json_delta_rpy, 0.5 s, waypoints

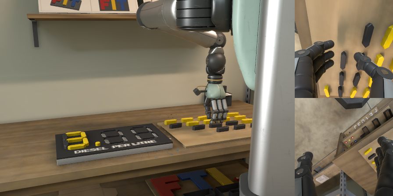R 397 -145 277, 0 0 -100, 0 100 0, 126, tips 0 -75 145, 23 74 147, 0 74 147, -23 74 147. L 473 213 76, -1 1 -100, 82 58 0, 40, tips 0 30 145, 23 -28 147, 0 -28 147, -23 -28 147. Base. Camera -683 144 425, 93 28 -23, 29 -96 -1

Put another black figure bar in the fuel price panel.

{"right": {"position": {"x": 0.0, "y": -0.8, "z": -0.5}, "rotation": {"roll": 0.0, "pitch": 0.1, "yaw": 0.0}}, "left": {"position": {"x": 31.6, "y": -42.7, "z": -17.1}, "rotation": {"roll": -0.2, "pitch": -0.2, "yaw": 0.0}, "thumb": {"thumb_x": 0.0, "thumb_y": 0.8, "thumb_z": -0.2}, "index": {"index_x": 0.0, "index_y": -0.1, "index_z": -0.1}, "middle": {"middle_x": 0.0, "middle_y": -0.1, "middle_z": -0.1}, "ring": {"ring_x": 0.0, "ring_y": 0.6, "ring_z": 0.0}}, "base": {"forward": 0.1, "left": 0.0, "turn_left": 0.0}}
